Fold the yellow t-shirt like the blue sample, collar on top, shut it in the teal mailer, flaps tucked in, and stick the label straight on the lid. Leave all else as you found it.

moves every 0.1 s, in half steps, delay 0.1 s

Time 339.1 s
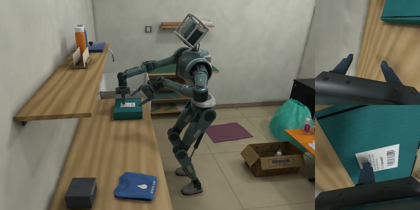C525 R434698683501599483599500510000e483641748 L464660614419557488556582508080e564630570

R536500503
R522502501
R508504501
R502506500
R502508500
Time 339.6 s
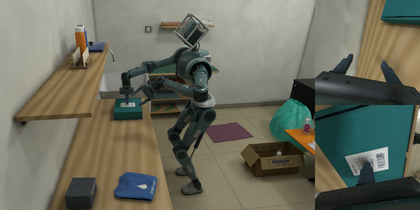C525 R441699684501599483599500510000e483643754 L464660614419557488556582508080e564630570

R502510500
R500508500
R500506500
R500508500
hold
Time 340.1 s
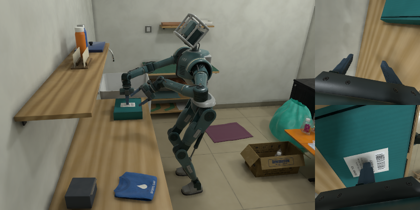C525 R442700684501599483599500510000e484644754 L464660614419557488556582508080e564630570

hold
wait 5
R500500500e498494500
R502496500e497490504
R502490500
R504488501
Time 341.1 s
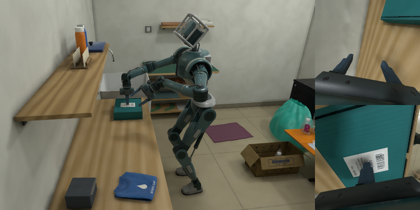C525 R442700684502599483599500510000e483643754 L464660614419557488556582508080e564629570

R518494503
R532498505
R538502504
R536502503
R524504501
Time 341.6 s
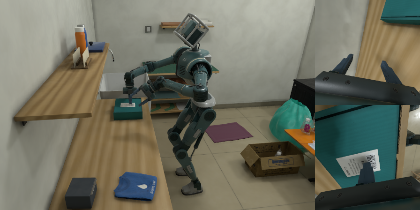C525 R449698684501599483599500510000e483644759 L464660614419557488556582508080e564629570

R508504501
R502506500
R502508500
R502508500
R500508500
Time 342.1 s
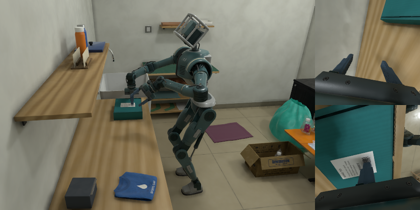C525 R451700685502599483599500510000e484646760 L464660614419557488556582508080e564629570

hold
R500506500
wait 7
R500508500
hold
R500510500
hold
R500512500
hold
hold
hold
hold
hold
hold
R498508500
R498504500
R498498500
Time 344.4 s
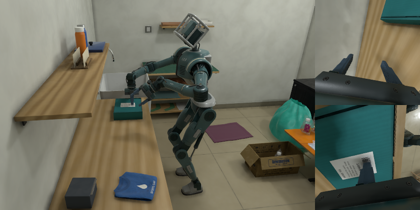C525 R451700685502599483599500510000e484646760 L464660614419557488556582508080e564629570

R498492500
R498488500
R496490499500500500528
R490494499
R482496497
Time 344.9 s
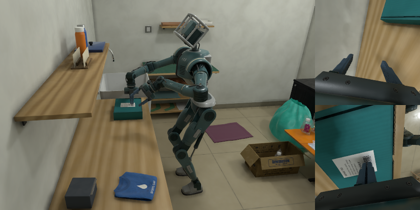C525 R450698685502599483599500510007e484645760 L464660614419557488556582508080e564629570

R472498498500500502500
R464500497
R460498494499500504500
R460498494
R468500497
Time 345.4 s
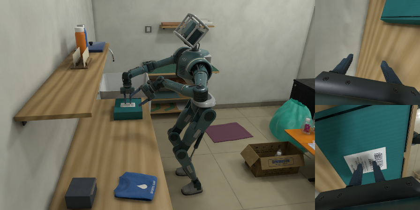C525 R441698684500599483599502510028e483643755 L464660614419557488556582508080e564629570

R478500499500502502500
R488502498
R494504499
R498506500
R500508500
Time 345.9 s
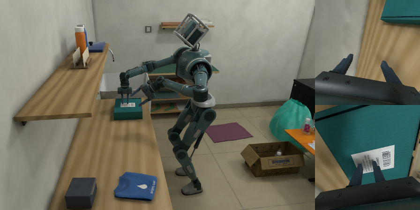C525 R437698683499598483600503509028e483642752 L464660614419557488556582508080e564629570

R500510500
R500512500
R500512500
R500510500
R500514500
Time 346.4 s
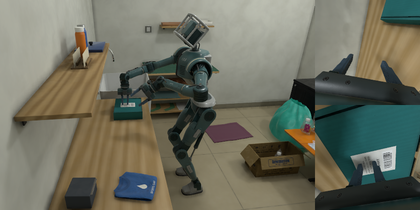C525 R437700683499598483600503509028e483643751 L464660614419557488556582508080e564629570

hold
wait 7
R500508500
R500500500
R500490502
R500480502
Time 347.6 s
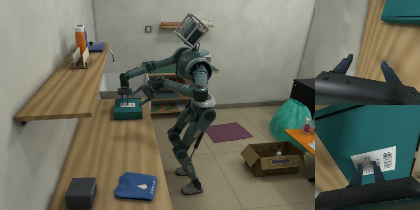C525 R437700683499599483600502509028e483643751 L464660614419557488556582508080e564630570

R502476502
R502474502500500500540
R501474506498500500540
R504472511498500502540e494484525
R509472520498500502539
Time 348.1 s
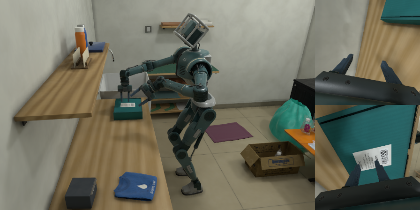C525 R437693684499598482600503509045e483641753 L464660614419557488556582508080e564629570

R512470528
R515468535498500502500
R518466541495500503500
R521464548495502503500
R523464550495502503500
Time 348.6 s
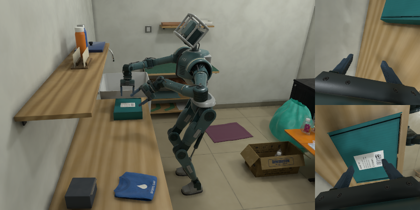C525 R442684694496598479599506509080e482638766 L464660614419557488556582508080e564630570

R523464552495500503500
R524466556495500503500
R526466558495502503500
R528466559495502503500
R526466556495500503500
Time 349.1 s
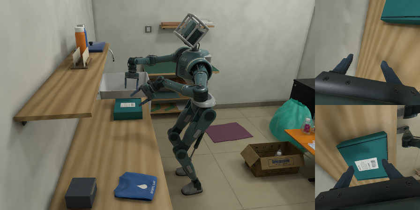C525 R448674709491596475599511507080e486637785 L464660614419557488556582508080e564630570

R526466556493500503500
R524468554493502503500
R523470552495502503500
R522474546
R520476541496500501500
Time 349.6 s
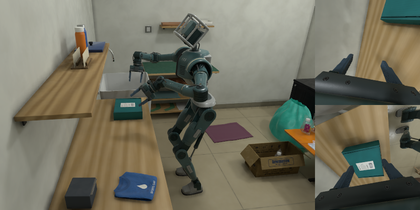C525 R455665724487595470599515505080e494635802 L464660614419557488556582508080e564630570

R517478537495500503500
R512480530
R506488515
R501496504
hold
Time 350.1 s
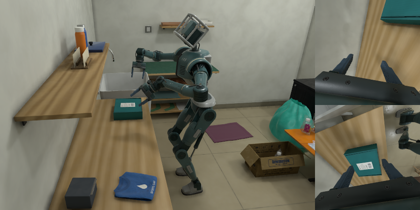C525 R459660731486594468598517505080e500632810 L464660614419557488556582508080e564630570

hold
hold
hold
hold
hold
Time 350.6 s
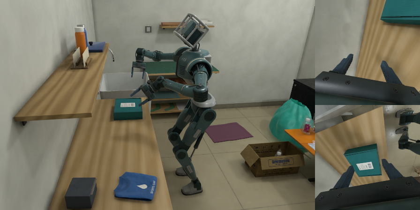C525 R459660731486594468599516505080e500632810 L464660614419557488556582508080e564630570

hold
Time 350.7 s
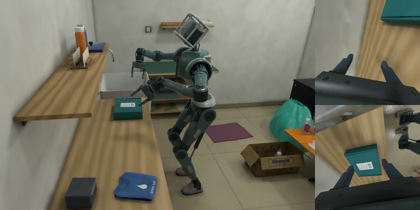C525 R459660731486594468599516505080e500632810 L464660614419557488556582508080e564630570

hold
hold
hold
hold
hold
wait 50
done
